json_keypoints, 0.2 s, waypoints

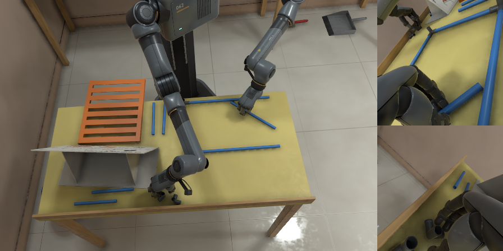R 609 -495 814, 0 1 -100, -41 -91 -1, 35, tips 17 21 123, 26 73 125, 6 73 125, -13 40 67. L 478 24 796, 1 0 -100, -29 96 0, 7, tips 16 -32 124, 24 -56 124, 6 -56 124, -13 -42 57. Base. Camera 1050 -575 2051, -45 23 -86, 55 83 -6
{"right": {"points": [608.7, -496.1, 933.7, 619.8, -469.6, 814.0, 597.3, -519.9, 813.4], "thumb": [16.5, 21.3, 123.5], "index": [25.9, 72.9, 124.5], "middle": [5.6, 72.7, 124.8], "ring": [-13.1, 40.1, 66.6]}, "left": {"points": [476.9, 24.3, 916.5, 473.7, 37.4, 796.4, 481.5, 11.6, 796.5], "thumb": [16.2, -32.4, 123.7], "index": [24.3, -55.9, 124.3], "middle": [5.6, -55.8, 124.2], "ring": [-13.5, -42.0, 57.1]}, "base": [0.0, 0.0, 0.000]}

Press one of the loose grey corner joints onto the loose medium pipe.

{"right": {"points": [610.3, -498.9, 933.5, 618.8, -476.2, 813.7, 601.4, -519.0, 813.3], "thumb": [16.5, 25.3, 123.5], "index": [25.9, 67.9, 124.5], "middle": [5.6, 67.7, 124.8], "ring": [-13.2, 40.0, 65.9]}, "left": {"points": [477.1, 24.6, 913.5, 474.8, 34.2, 793.5, 480.6, 15.1, 793.5], "thumb": [18.9, -53.4, 116.3], "index": [23.3, -47.1, 121.1], "middle": [5.6, -47.7, 120.0], "ring": [-13.2, -41.2, 57.6]}}
